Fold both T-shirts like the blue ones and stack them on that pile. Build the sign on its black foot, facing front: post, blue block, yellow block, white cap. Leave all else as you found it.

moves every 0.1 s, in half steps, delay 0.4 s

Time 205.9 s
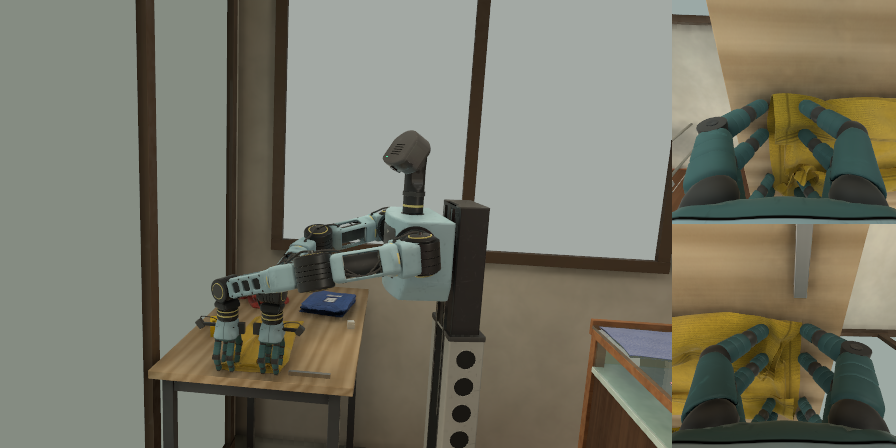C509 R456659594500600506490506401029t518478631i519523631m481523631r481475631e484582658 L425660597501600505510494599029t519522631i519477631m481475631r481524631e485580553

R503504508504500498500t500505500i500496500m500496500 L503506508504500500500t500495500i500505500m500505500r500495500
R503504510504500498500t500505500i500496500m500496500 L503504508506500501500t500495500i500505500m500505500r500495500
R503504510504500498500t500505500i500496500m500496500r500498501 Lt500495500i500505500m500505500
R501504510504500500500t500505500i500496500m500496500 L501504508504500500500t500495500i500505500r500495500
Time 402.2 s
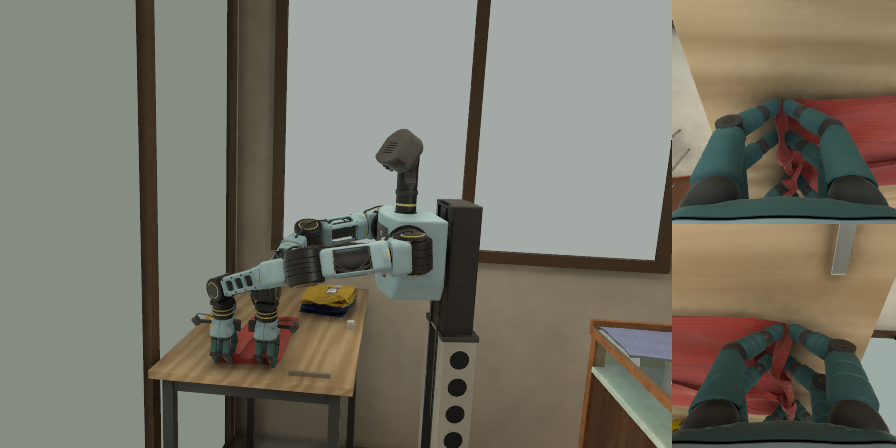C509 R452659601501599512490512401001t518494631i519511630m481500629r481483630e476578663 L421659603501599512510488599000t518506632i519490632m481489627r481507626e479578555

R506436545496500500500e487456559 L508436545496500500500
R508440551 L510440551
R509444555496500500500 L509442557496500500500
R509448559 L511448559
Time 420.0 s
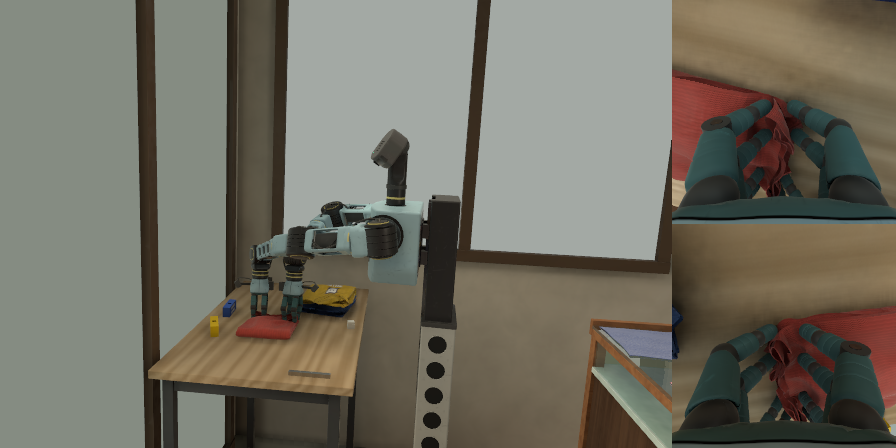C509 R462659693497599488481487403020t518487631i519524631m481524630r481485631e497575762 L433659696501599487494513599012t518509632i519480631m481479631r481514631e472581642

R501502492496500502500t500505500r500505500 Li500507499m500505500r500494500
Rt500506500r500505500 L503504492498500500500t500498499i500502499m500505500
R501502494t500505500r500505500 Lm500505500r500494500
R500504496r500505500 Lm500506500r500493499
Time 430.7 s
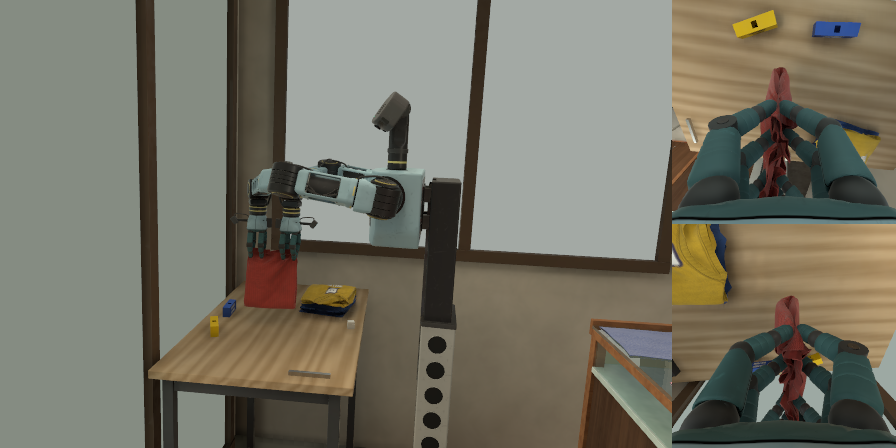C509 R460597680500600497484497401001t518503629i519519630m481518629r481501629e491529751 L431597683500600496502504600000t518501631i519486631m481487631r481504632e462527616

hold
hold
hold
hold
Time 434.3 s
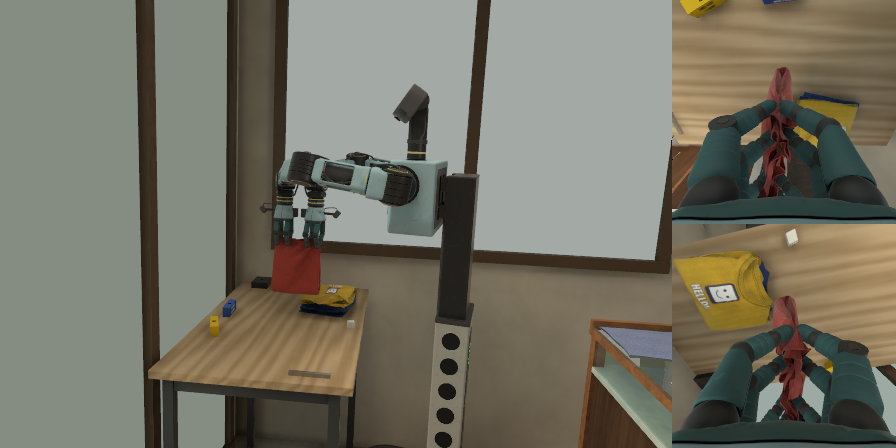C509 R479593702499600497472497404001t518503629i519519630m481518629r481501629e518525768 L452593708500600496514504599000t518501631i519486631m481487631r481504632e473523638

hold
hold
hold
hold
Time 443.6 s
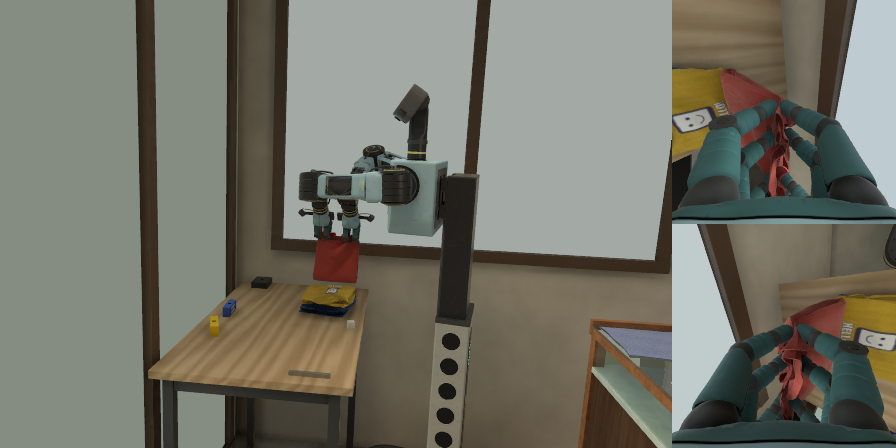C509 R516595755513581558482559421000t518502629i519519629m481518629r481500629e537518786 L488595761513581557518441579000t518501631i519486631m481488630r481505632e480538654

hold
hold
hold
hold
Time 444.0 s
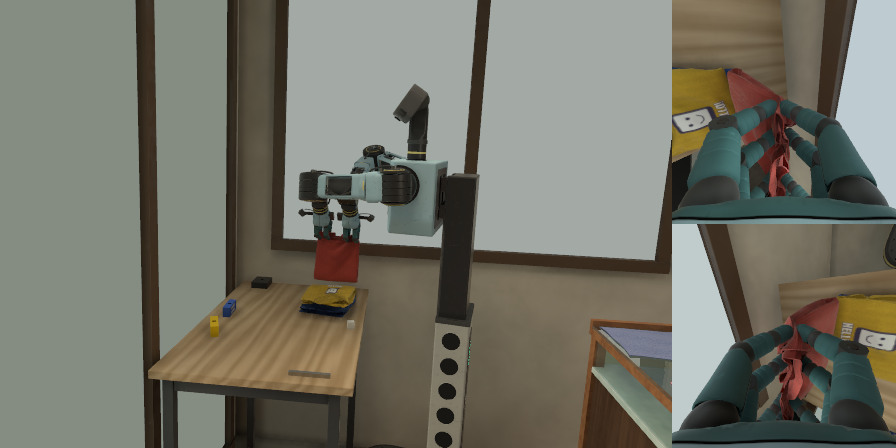C509 R516595755513581558482559421000t518502629i519519629m481518629r481500629e537518786 L488595761513581557518441579000t518501631i519486631m481488630r481505632e480538654

hold
hold
hold
hold
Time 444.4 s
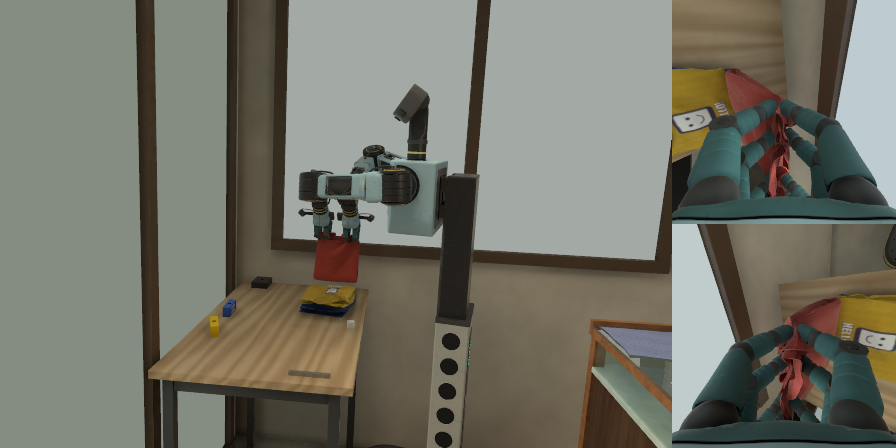C509 R516595755513581558482559421000t518502629i519519629m481518629r481500629e537518786 L488595761513581557518441579000t518501631i519486631m481488630r481505632e480538654

hold
hold
hold
hold
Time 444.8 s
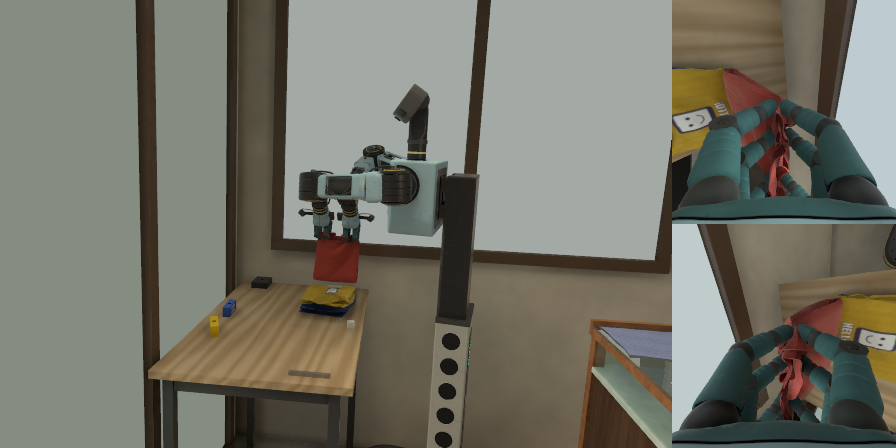C509 R516595755513581558482559421000t518502629i519519629m481518629r481500629e537518786 L488595761513581557518441579000t518501631i519486631m481488630r481505632e480538654

hold
hold
hold
hold
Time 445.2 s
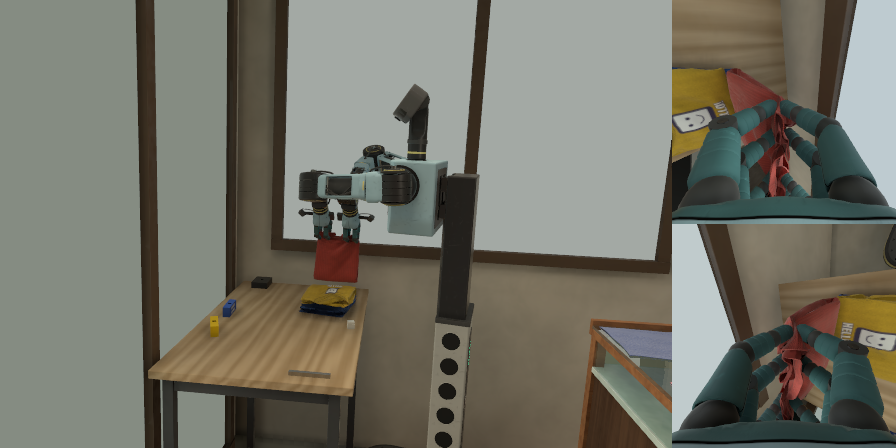C509 R516595755513581558482559421000t518502629i519519629m481518629r481500629e537518786 L488595761513581557518441579000t518501631i519486631m481488630r481505632e480538654

hold
hold
R502506498 L500506496
R502516496e491502493 L502516496
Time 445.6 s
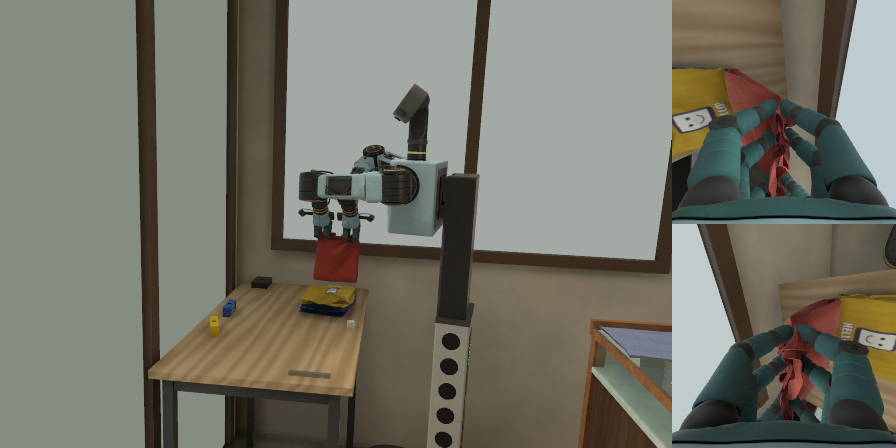C509 R516595755513581558482559421000t518502629i519519629m481518629r481500629e537518786 L488595761513581557518441579000t518501631i519486631m481488630r481505632e480538654

R502530496 L503528494
R503538494 L503538492
R503544490 L501544488
R501546486 L499546484
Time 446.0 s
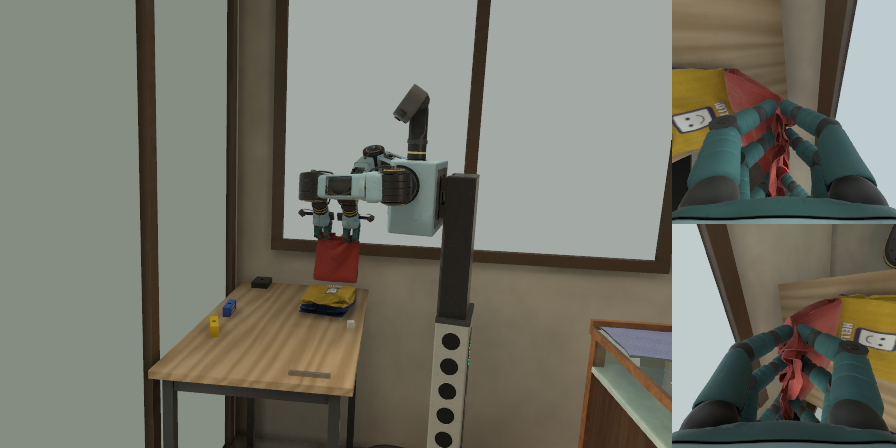C509 R516596755513581558482559421000t518502629i519519629m481518629r481500629e536518786 L488596761513581557518441579000t518501631i519486631m481488630r481505632e480538654

R500544478 L498544478
R496540472 L497540470500498500500
R495536465 L495536465e490506479
R493534461 L495534461e488504477
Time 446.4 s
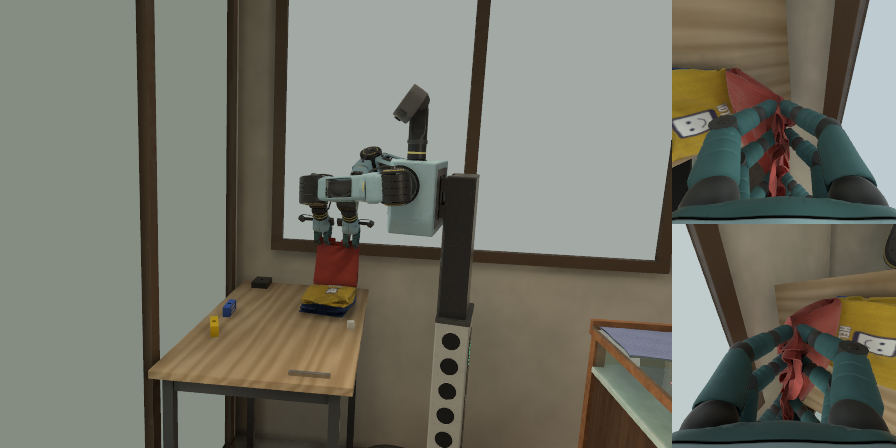C509 R516603754513581558482559421000t518502629i519519629m481518629r481500629e533521784 L488602760513581557518441579000t518501631i519486631m481488630r481505632e480541654

R493534461498500502500 L493534461498500502500e490506477
R493534461496500502500 L493534461
R493532461 L493532461496500502500
R493532459496500502500 L493532459496500502500
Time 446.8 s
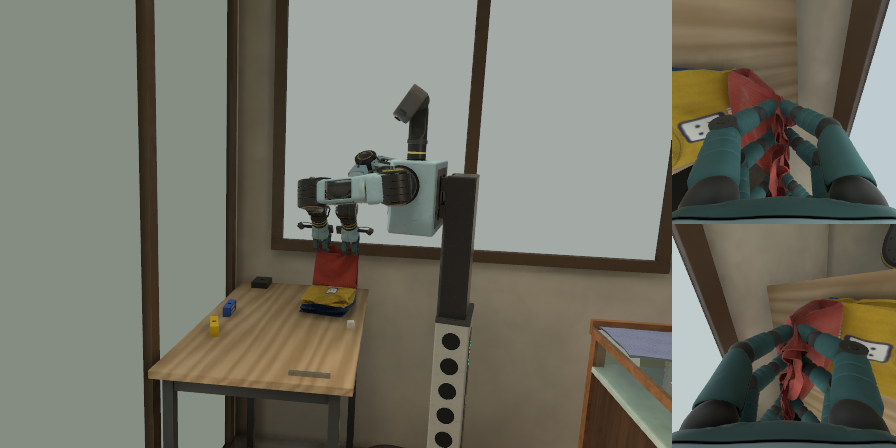C509 R515609750513581558482559422000t518502629i519519629m481518629r481500629e528525780 L487609756512581557518441579000t518501631i519486631m481488630r481505632e478543650

R493532459496500502500 L493532459
R493532459496500502500 L494530457496500500500
R493530459494500501500 L491530459496500500500
R491530459 L494530457494500499500
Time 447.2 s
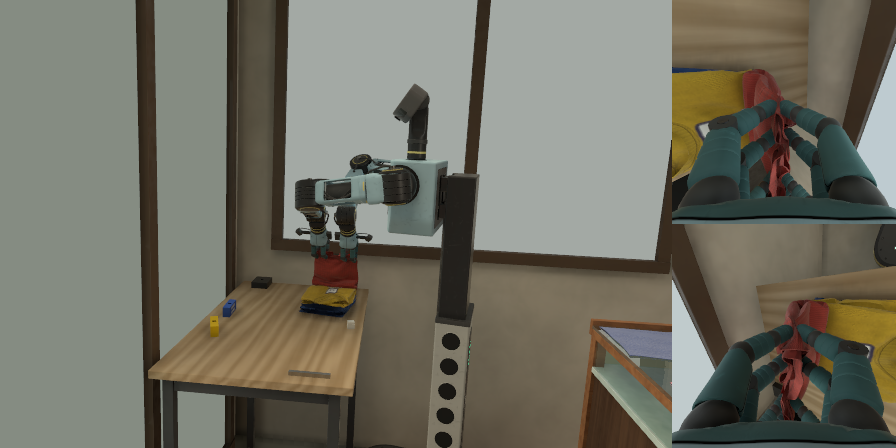C509 R514614744512582556481558421000t518502629i519519629m481518629r481500629e523529776 L486614750512582556518443580000t518501631i519486631m481488630r481505632e477544647

R493530459494500501500 L493530459
R491530459 L493530459496500502500
R493530459496500502500 L493530459496500502500
R491530459496500502500 L491530459494500501500
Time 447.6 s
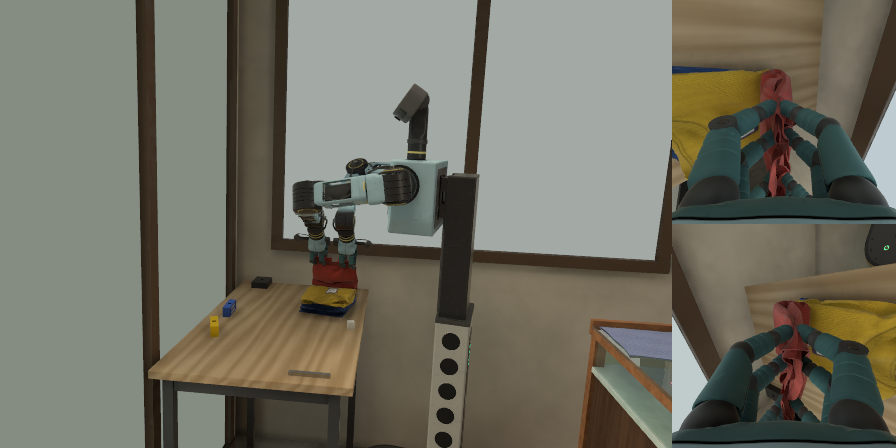C509 R513619738512583554481556419000t518502629i519519629m481518629r481500629e520533772 L484619744512583554518445581000t518501631i519486631m481488630r481505632e475546643

R493532459494500501500 L493532459494500501500
R493532461492498501500 L493532461492500501500
R493532461490498501500 L493532461492500503500
R493532461490498503500 L493532461490500503500
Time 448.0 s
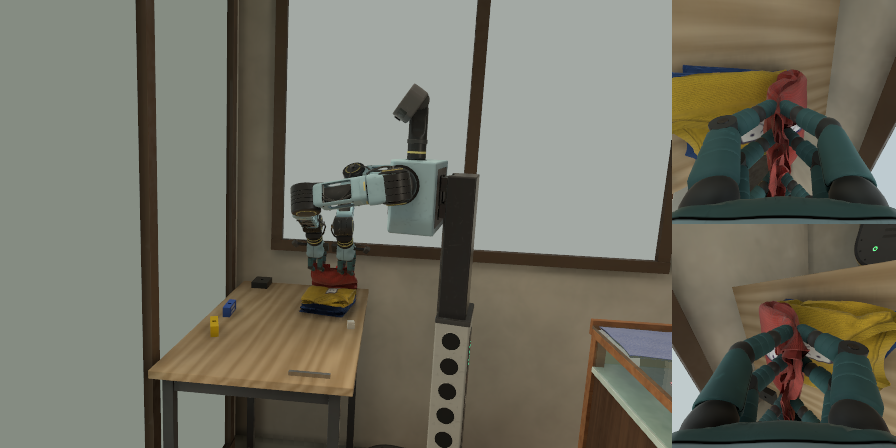C509 R511624732512584553480554418000t518502629i519519629m481518629r481500629e517538767 L483624738511585552518447583000t518501631i519486631m481488630r481505632e474547639

R493532461490498503500 L493532461490502503500
R491532461490498503500e492518479 L493530461490502503500
R493532461490498501500e492516479 L493532461490502503500
R491530463490498501500 L491532461490502503500
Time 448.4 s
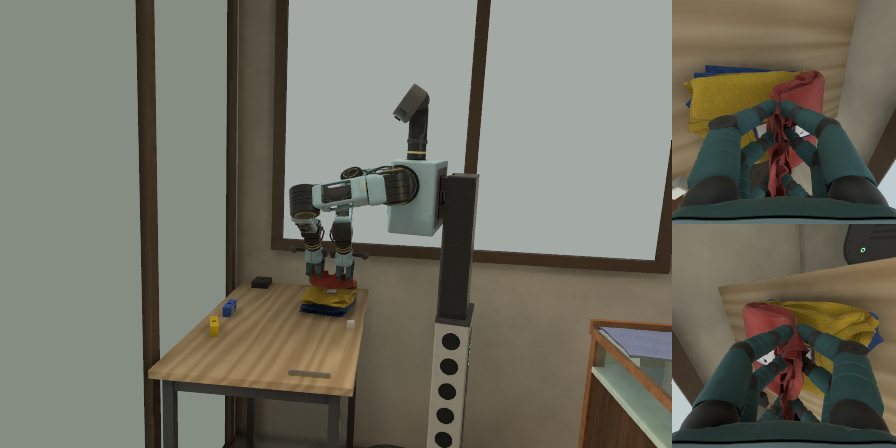C509 R510629726511586549481550416000t518502629i519519629m481518629r481500629e515542763 L482629732510587549519450585000t518501631i519486631m481488630r481505632e474548636

R493528463490498501500 L493530463492500503500
R493526467490498501500 L493526467492500503500
R496522474 L496522472
R498518480494498501500 L498516478494502501500
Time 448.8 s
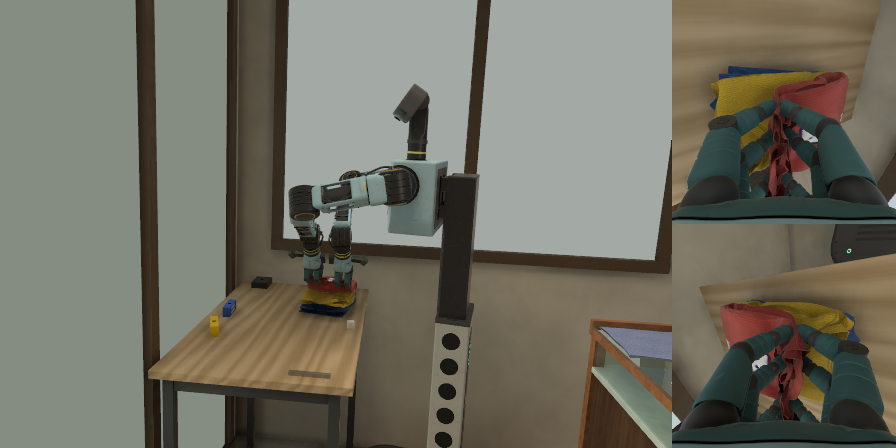C509 R508634720510589545481546413000t518502629i519519629m481518629r481501629e514545760 L480634726509589544520455587000t518501631i519486631m481488630r481505632e474549635

R499512486 L499510486
hold
hold
hold
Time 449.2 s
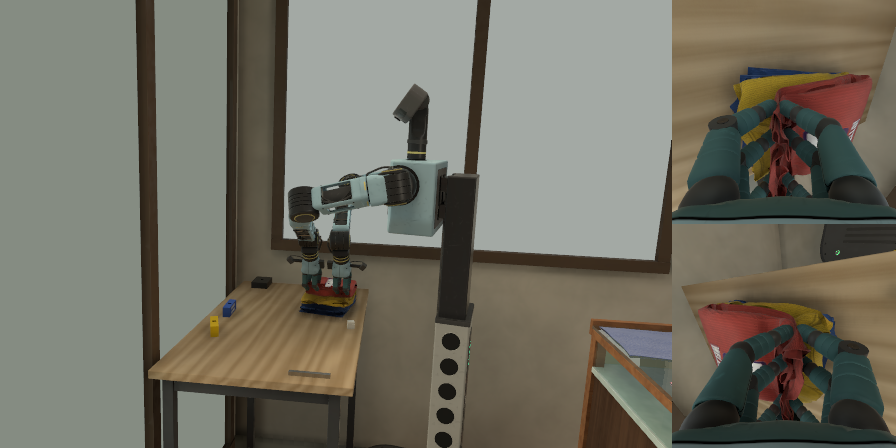C509 R507638716509591541482542411000t518502629i519519629m481518629r481501629e514548757 L479638722508591540521459589000t518501631i519486631m481488630r481505632e474549633

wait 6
R502500498496500502500t500521485i500467482m500468482r500530475 L502500498498498502500t500476484i500537476m500535477r500464471
R500500496492502501500t500509493i500475489m500477490r500518486 L500500496494498501500t500488491i500527485m500525486r500476482
R501502494488502503500t500486501i500495499m500496499r500491499 L501502494490498503500t500511499i500504497m500502498r500503496
R501502494486502503500t500473502i500510502m500511502r500472502 L501502494488498503500t500526501i500486500m500484501r500523499
R501502494486502505500t500469502i500514502m500514502r500469502 L501502494486498503500t500526501i500481501m500480501r500526500
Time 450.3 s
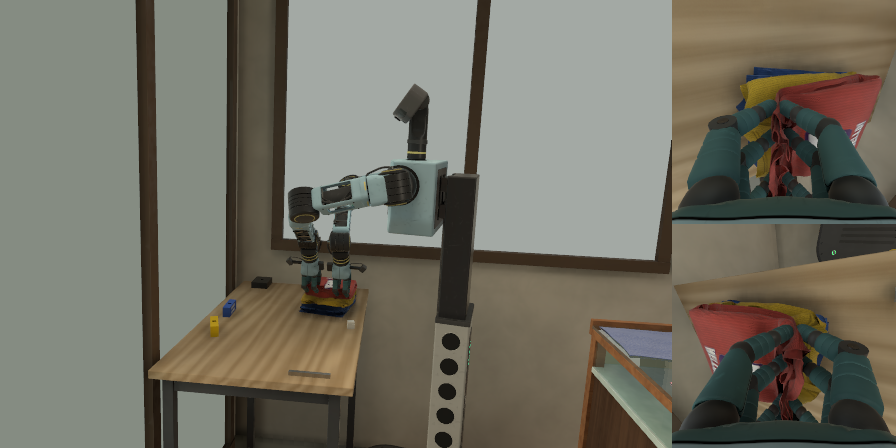C509 R507639715509591540482541410000t518503629i519519629m481518629r481501629e514548757 L479639721509592539521460589000t518501631i519486631m481487630r481505632e474550633

R501502494486502505500t500477501i500515502m500515502r500473501 L501502494486498503500t500521501m500480502r500524501
R501502494488502505500t500490500i500507501m500507501r500488500 L501502494486498503500t500509500m500491501r500511500
R501502494488502503500t500498500i500502500m500502500r500497500 L501504494486498503500t500503500i500497500m500497500r500503500
R501502492488502503500 L501504494486498503500
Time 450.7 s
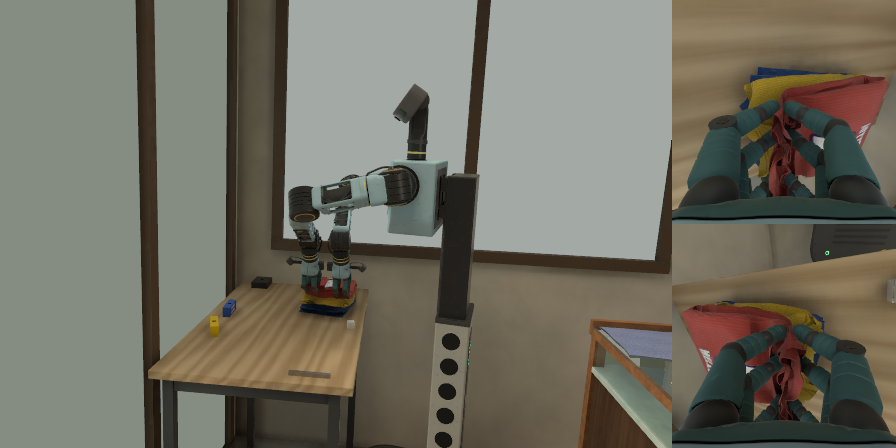C509 R507639714508594534481535408020t518484631i519521630m481521630r481486630e515548760 L479639720507593535521464591019t518518631i519482630m481482630r481515631e474549635

R501502494486502503500 L501504492486498503500t500499500
R501502492486502505500r500501500 L501502494486498503500
R501502494486502505500 L501502494488498503500
R501504494486502505500 L501502494488498503500
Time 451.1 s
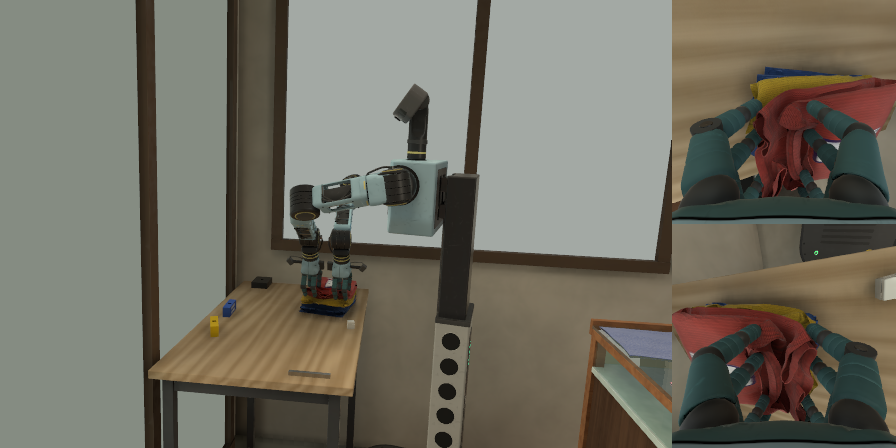C509 R507640713506596528479528406045t518469631i519530631m481531631r481468631e516548763 L478640719506596528520472594046t518531631i519469631m481469631r481531631e474548638

R501504492488502503500 L501502492488498503500
R499502490490500503500 L501502490490500503500e505492516
R499502486492500501500 L499502488492500503500
R498502482494500501500 L498502482494500501500
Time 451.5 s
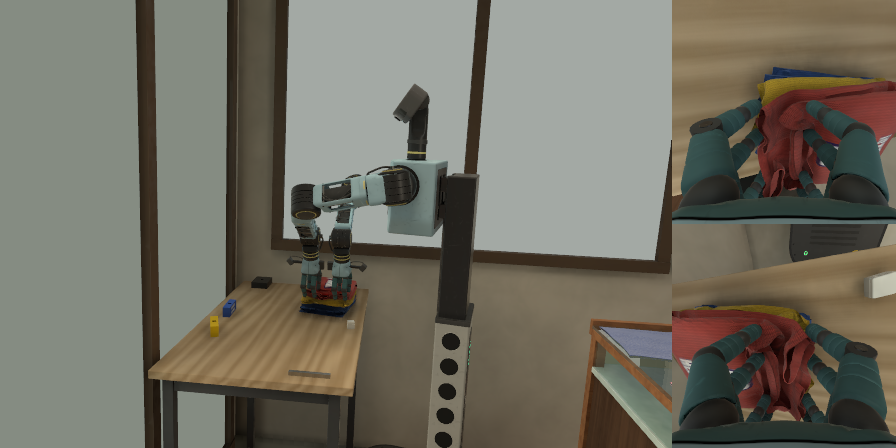C509 R506640712505598520478521405045t518469631i519530631m481530631r481469631e518548766 L478641718504598521519479596045t518530631i519469631m481469631r481531631e475548641

R498502478494500501500 L496502476494500501500
R496502474494500501500 L496502472494500501500
R496502472492500501500 L496502472492500501500
R496502472492500503500 L496502472492500501500
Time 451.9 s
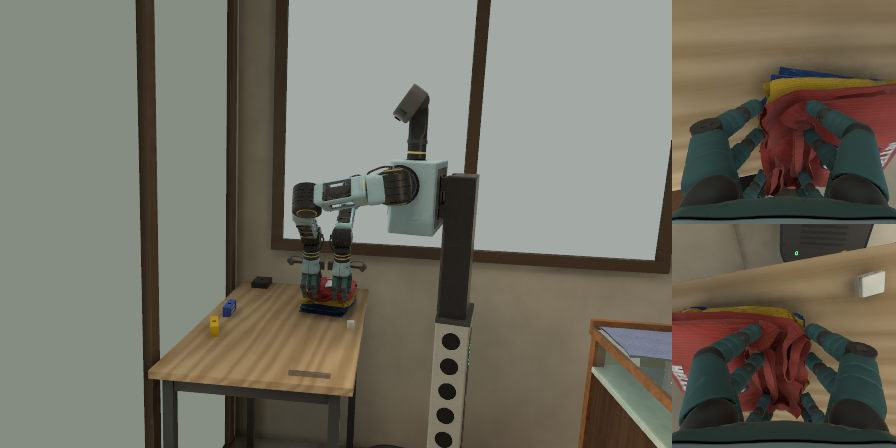C509 R506641710503599515477515404045t518469631i519530631m481530631r481469631e519549767 L478641717503599515519484597045t518530631i519469631m481469631r481531631e476547643

R496500472492500503500 L496500472492500501500
R494500471492500503500 L496500472492500503500
R494500471492500503500 L497498470490500503500
R494498471492500501500 L494496471
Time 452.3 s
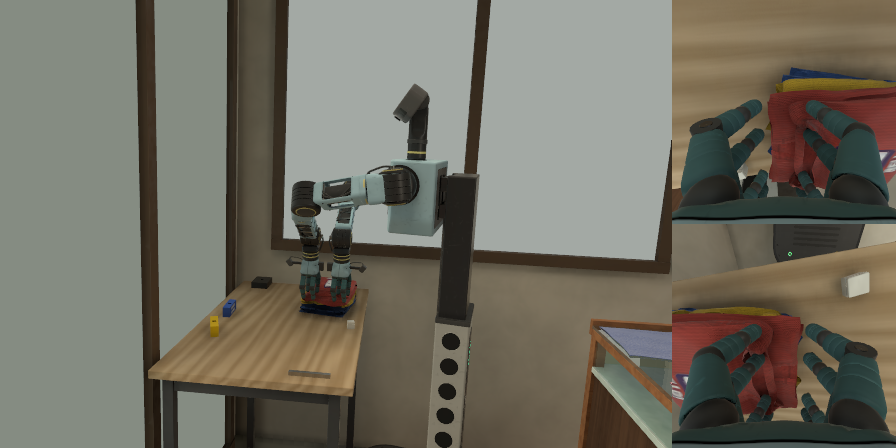C509 R505641707503599511477512403045t518469631i519530631m481530631r481469631e518550765 L477642713502599512519488597045t518530631i519469631m481469631r481531631e475546641

R494494473492500501500 L494494473492500501500
R496488476494498501500 L494488475494500501500
R496484478494498501500 L496484478494502501500
R496478480 L498480480
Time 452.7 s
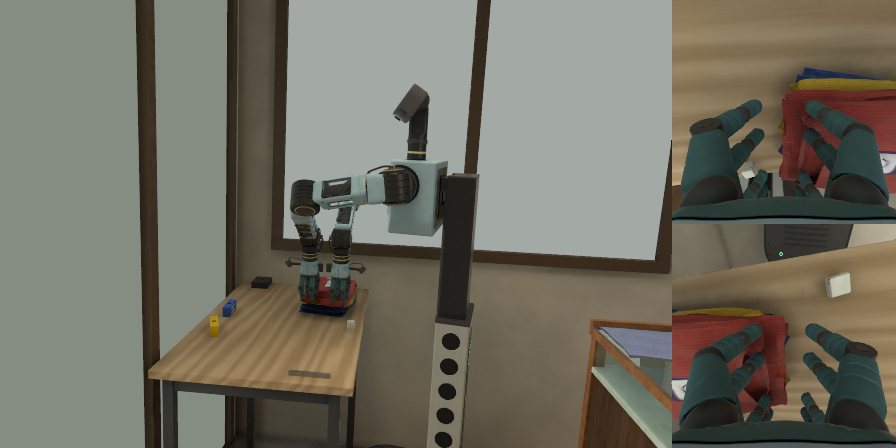C509 R504642702501600507477507403045t518469631i519530631m481530631r481469631e518551764 L476642708501600507519493598045t518530631i519469631m481469631r481531631e474545640

R497476484496500502500e494486497 L497476484496502502500
R497474486 L499474486
R499474488496500502500 L499472488
R499472490 L499472488496500500500
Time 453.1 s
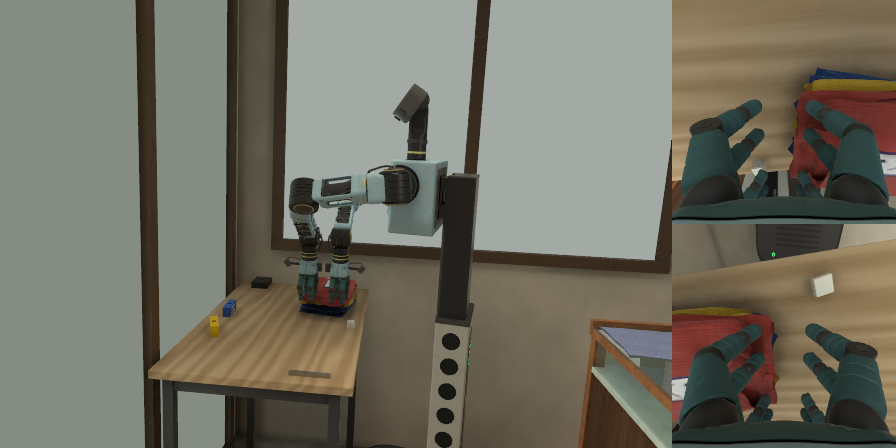C509 R503640698501600503478504403045t518469631i519530631m481530631r481469631e518551763 L475640705500600504520496598045t518530631i519469631m481469631r481531631e473543638

R499472492498498500500 L499472490
R499474492498498500500 L499474492
R499476494 L499474494498502502500
R501480494 L499478494
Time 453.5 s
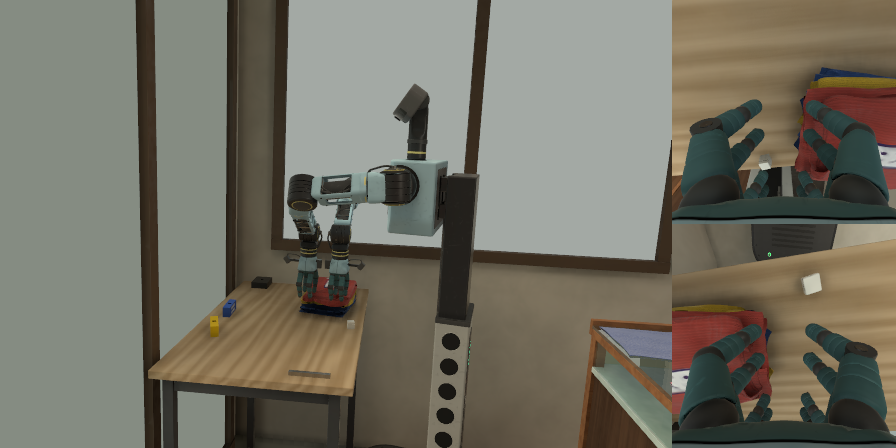C509 R503636696500600502478502403045t518469631i519530631m481530631r481469631e517549763 L475636702500600503521498598045t518530631i519469631m481469631r481531631e472540636

R500484496 L500484496
R500488498 L502490498498500500500
L502494498
hold
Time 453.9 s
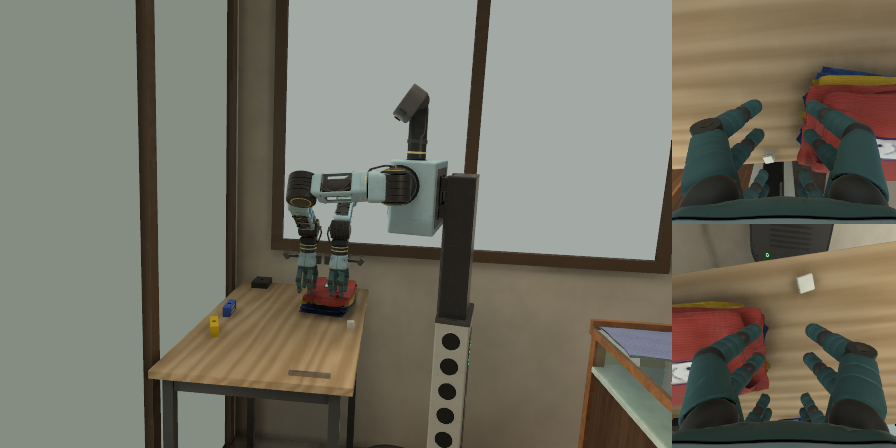C509 R502632695500600500478501402045t518469631i519530631m481530631r481469631e517547764 L474632701500600501521499598045t518530631i519469631m481469631r481531631e472537635

hold
hold
R501494494498506500500t500502499i500496499m500496499r500504499 L498492480
R499488490498514500500t500511498i500483496m500483496r500517496 L493484459
